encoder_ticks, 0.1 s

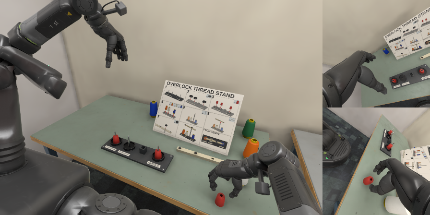R joints 78 97 -63 99 129 -80 -76, 387 -455 808, 0 0 -100, 26 96 0, 43, tips 15 18 125, 24 76 126, 7 76 126, -10 41 66, -21 39 59. L joints 151 8 -81 65 -86 102 -122, 517 -6 1180, 0 0 -100, -100 0 0, 96, tips 15 12 123, 21 -106 124, 4 -106 125, -13 -107 122, -28 -104 102. Torso joints 123. Base. Camera -48 -371 1333, 84 28 -47, 32 -95 1
2941,3150,1335,3169,3514,1141,1188,43,15,18,125,24,76,126,7,76,126,-10,41,66,-21,39,59,3760,2143,1122,2790,1065,3213,659,96,15,12,123,21,-106,124,4,-106,125,-13,-107,122,-28,-104,102,123,0,0,2048

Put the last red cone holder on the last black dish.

2938,3150,1331,3170,3513,1147,1185,43,15,18,125,24,76,125,7,76,126,-10,41,66,-21,39,60,3761,2143,1122,2790,1065,3213,659,96,15,12,123,21,-106,124,4,-106,125,-13,-107,122,-28,-104,102,123,0,0,2048
